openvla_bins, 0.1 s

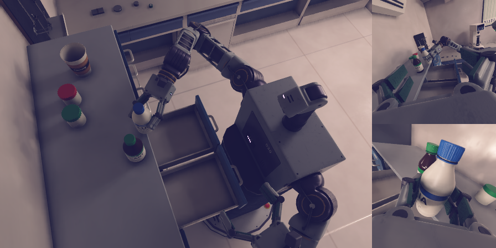R -141 -15 864, -48 87 -9, -86 -45 23, 60. L 136 181 634, -52 -74 43, 85 -48 21, 112. Camera 2255, 1 -44 -90

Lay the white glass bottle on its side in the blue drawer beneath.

134 125 129 134 139 128 108 128 128 128 128 128 128 255
